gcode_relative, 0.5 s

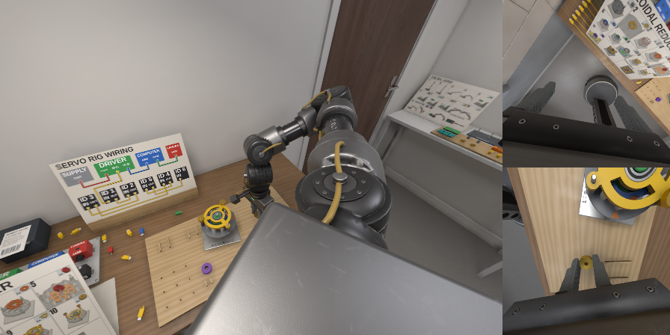R 294 -469 124, 0 -1 -100, 94 -34 1, 23. L 521 359 445, 0 0 -100, 0 -100 0, 110. Base. Head -60 42. Camera 92 -73 756, 37 -64 -67, -87 -50 0

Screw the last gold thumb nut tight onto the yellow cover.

T1 G91 G1 X56.1 Y73.1 Z24.0 A0.3 B-0.2 C43.6 S17.3
